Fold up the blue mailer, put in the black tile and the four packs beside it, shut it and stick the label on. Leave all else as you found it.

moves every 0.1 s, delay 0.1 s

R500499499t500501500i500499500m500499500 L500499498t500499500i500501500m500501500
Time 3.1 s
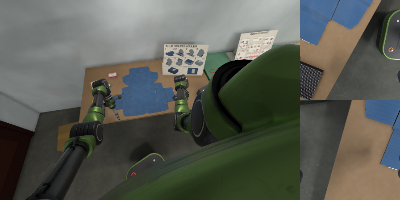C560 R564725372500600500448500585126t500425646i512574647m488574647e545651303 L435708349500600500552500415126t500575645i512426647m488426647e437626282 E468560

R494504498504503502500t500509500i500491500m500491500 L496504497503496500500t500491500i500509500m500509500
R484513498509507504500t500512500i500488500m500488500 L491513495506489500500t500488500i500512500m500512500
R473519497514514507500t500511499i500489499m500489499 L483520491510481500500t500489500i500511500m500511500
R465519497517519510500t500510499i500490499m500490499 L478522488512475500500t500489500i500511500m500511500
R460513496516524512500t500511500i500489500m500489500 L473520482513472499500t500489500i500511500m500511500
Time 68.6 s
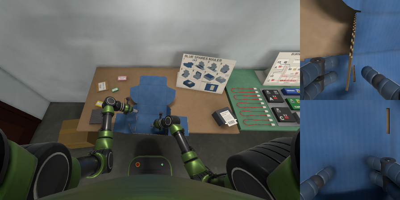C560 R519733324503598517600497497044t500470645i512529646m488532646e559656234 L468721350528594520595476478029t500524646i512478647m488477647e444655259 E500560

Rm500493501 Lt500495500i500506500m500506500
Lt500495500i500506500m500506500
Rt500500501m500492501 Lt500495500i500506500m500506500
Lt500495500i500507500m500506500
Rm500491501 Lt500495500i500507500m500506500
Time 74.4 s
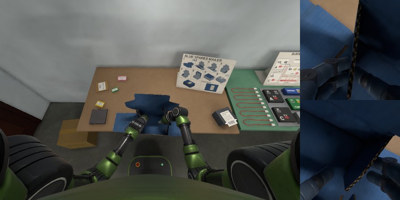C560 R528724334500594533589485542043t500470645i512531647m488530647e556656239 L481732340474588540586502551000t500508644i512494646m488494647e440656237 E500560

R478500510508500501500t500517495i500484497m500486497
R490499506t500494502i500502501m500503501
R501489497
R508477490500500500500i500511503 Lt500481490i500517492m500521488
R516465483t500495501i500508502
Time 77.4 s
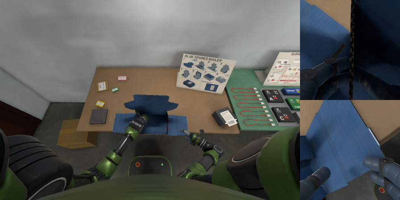C560 R565730309456572553563567460050t500465645i512529646m488534646e539654235 L481732340474588540586502551000t500508644i512493647m488495646e440656237 E500560

R498466521502484504500t500505500i500492499m500495500 L500502500
R499475537500485500500t500508500i500490498m500492500
R500485548498485495500t500512500i500487498m500488500
R501490549497486492500t500505500i500494499m500495500
R500492536497486490500t500505500i500495500m500495500
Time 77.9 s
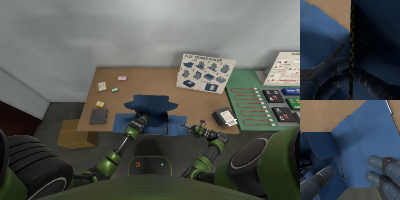C560 R563717320444570543567570475038t500473645i512530647m488526647e548656239 L481732340474588540586502551000t500508644i512493647m488495646e440656237 E500560

R498493520497487490500t500505500i500495500m500495500
R498494507499491493500
Rt500505500i500495500m500495500
Rt500505500i500495500m500495500
Rt500505500i500495500m500495500
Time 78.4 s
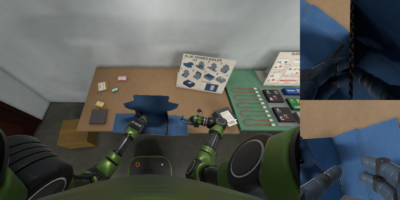C560 R563715329446578531579560485022t500481645i512522647m488519647e555656245 L481732340474588540586502551000t500508644i512493647m488495646e440656237 E500560

R500500499500500500500t500505500i500495500m500495500
Rt500505500i500495500m500495500
Rt500505500i500495500m500495500
Rt500505500i500495500m500495500
Rt500505500i500495500m500495500
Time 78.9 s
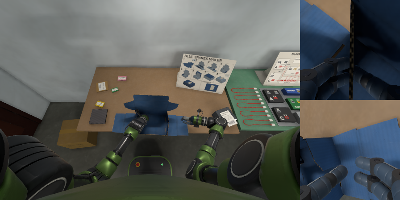C560 R563715329446578531579560485007t500489646i512515647m488511647e555656245 L481732340474588540586502551000t500508644i512493647m488495646e440656237 E500560

R499499499t500505500i500495500m500495500
R499499498t500503500i500495500m500496500 Lt500482491i500520491m500519489
Ri500495500m500497500
R500499498i500495500
Rt500505498i500497499m500496498
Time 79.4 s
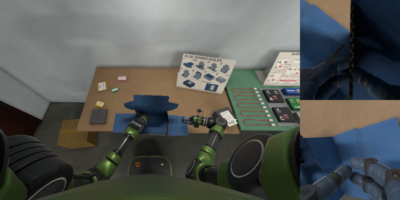C560 R563715329446578531579560485000t500494646i512508647m488505647e555656244 L481732340474588540586502551000t500508644i512493647m488495646e440656237 E500560

Rt500510495i500494497m500491496
Rt500514492i500491495m500488494
Rt500517489i500487493m500485492
Rt500519488i500485492m500483491
R500500498i500487493m500484492
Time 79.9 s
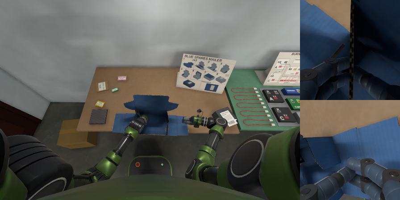C560 R563714329446578531579560485000t500499643i512504645m488503646e555656244 L481732340474588540586502551000t500508644i512493647m488495646e440656237 E500560

R503504487501505501500t500506495i500497497m500495496 L500500500497500500500
R506510473501512503500t500484502i500514501m500516501 L501499500493500500500
R510516455502520504500t500471503i500529502m500530501 L501497500491500500500
R512521445502525505500 L501496500491500500500
R512527447502524504500t500478501i500519501m500520500
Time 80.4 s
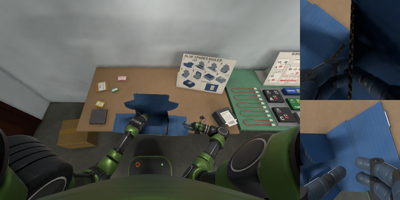C560 R566718318449576541573563474024t500480645i512521646m488521646e549656239 L481731339473590534586506551000t500508645i512494647m488495646e441656238 E500560

R509532458501520503500m500509500 L500499499496500500500
R506535476i500504500
R502533491500505501500t500498500
R495523502
R486514507
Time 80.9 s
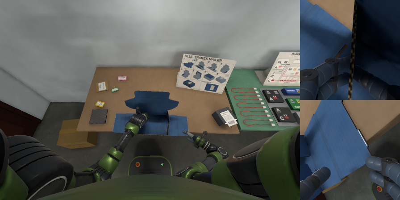C560 R570731306457573554563567460048t500465645i512526644m488534647e540655237 L481730340473591530586509551000t500509645i512494647m488495646e442656240 E500560

R479508510i500513504
R478504511i500517505
R486490508501498503500i500505501
R492479503502496504500i500499500m500499500
R496470502504491506500t500504500i500494499m500497500 Li500520489
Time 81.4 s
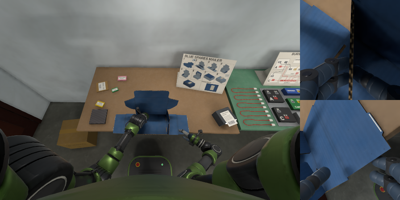C560 R563732309455572553563567461054t500465645i512537647m488534647e539654234 L481730339473592530586509551000t500509645i512494647m488495646e442656240 E500560

R497469505504487506500t500509499i500491499m500493499
R499475519502486504500t500515496i500486497m500488497
R501484532500486501500t500515496i500487497m500489497
R504492542498486496500t500514496i500487497m500489498
R506496543498486493500t500506498i500492498m500495499
